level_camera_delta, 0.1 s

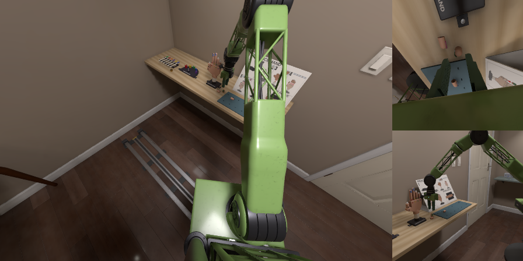R 233 665 916, -1 100 0, 68 0 73, 33. Base. Camera 725, 0 82 58, 100 0 0

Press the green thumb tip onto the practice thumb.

R501513500500500499500 B500500500
